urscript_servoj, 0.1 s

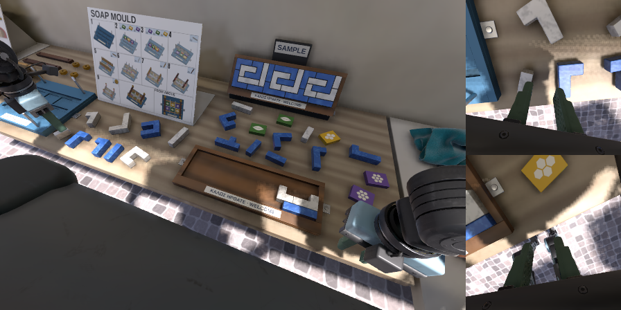R joints 115 46 -95 140 86 -87 -73, 322 -165 931, 0 -1 -100, -24 -97 1, 30. L joints 117 91 -98 79 -89 85 -31, 374 677 923, 1 -1 -100, -33 -94 1, 30. Torso joints 427. Base. Head 21 53. Camera 172 27 1327, 56 21 -80, 36 -93 0
servoj([2.0004, 0.8062, -1.6601, 2.4349, 1.5017, -1.5198, -1.2735]) # right
rq_move(184) # right
servoj([2.0492, 1.5921, -1.7125, 1.3817, -1.5460, 1.4784, -0.5473]) # left
rq_move(184) # left
set_torso([0.427])
set_base([0.000, 0.000, 0.0000])
set_head([0.3656, 0.9258])

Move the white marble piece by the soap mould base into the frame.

servoj([2.0275, 1.5564, -1.7081, 1.2595, -1.5371, 1.4668, -0.6337]) # left
